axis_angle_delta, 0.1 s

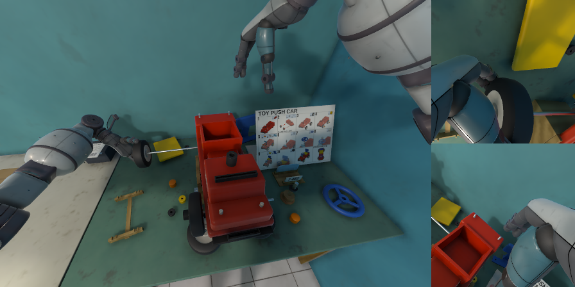R 617 -176 1283, -1 0 -100, 97 26 -1, 119, tips 21 -14 152, 30 130 154, 6 130 155. L 752 265 926, -51 -86 4, 0 5 100, 119, tips 22 11 152, 30 -135 150, 6 -135 154. Base. Head -9 41. Camera 215 -12 1412, 74 -11 -66, -15 -99 0

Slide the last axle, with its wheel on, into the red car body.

right position: 0.0 0.0 0.0; thumb: 0.0 0.0 0.0
left position: 0.0 -1.0 0.0; rotation: -0.99 0.15 0.00 0.5; gripper: 11.0; thumb: -0.4 -2.1 0.2; index: -0.3 2.7 0.6; middle: 0.2 2.5 0.2
base: 0.0 0.0 0.0
head: -0.1 -0.1
